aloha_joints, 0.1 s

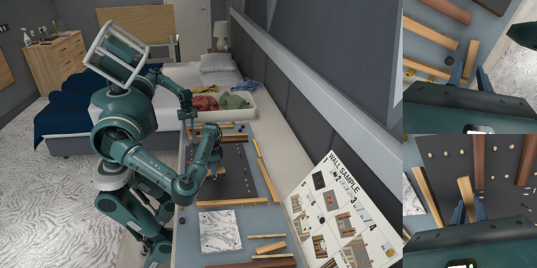R joints 66 36 -71 113 73 -101 65, 401 -119 96, 0 0 -100, -13 99 0, 21. L joints 52 83 -67 137 -104 83 -25, 291 303 75, 0 0 -100, -98 -19 0, 32. Torso joints 377. Base. Camera 352 -1030 858, 1 85 -53, 100 -4 -5
[0.908, 1.444, -1.171, 2.392, -1.816, 1.449, -0.437, 0.29, 1.148, 0.624, -1.234, 1.972, 1.282, -1.769, 1.126, 0.19, 0.377, 0.000, 0.000, 0.000]

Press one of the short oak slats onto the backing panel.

[0.905, 1.443, -1.173, 2.391, -1.820, 1.445, -0.438, 0.29, 1.179, 0.497, -1.333, 2.020, 1.275, -1.753, 1.397, 0.00, 0.378, 0.000, 0.000, 0.000]
